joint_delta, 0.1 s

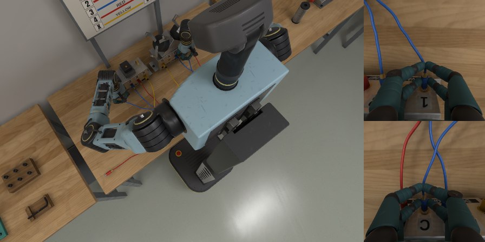R joints 45 37 -74 82 56 -74 -44, 461 -189 60, 0 0 -100, 1 100 0, 0, tips 19 -8 127, 19 3 125, -19 11 129, -19 -12 129. L joints 38 41 -62 83 55 -76 -52, 463 242 62, 0 0 -100, -2 100 0, 0, tips 19 8 129, 19 -5 128, -19 -11 130, -19 12 130. Torso joints 900. Base. Camera -114 265 1147, 25 -18 -95, -60 -80 -1

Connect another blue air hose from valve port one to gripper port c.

R510479504459507503479500t500526482i500466468m500456460r500545461 L515478501459502502481500t500468476i500541460m500546456r500453456 B500500500
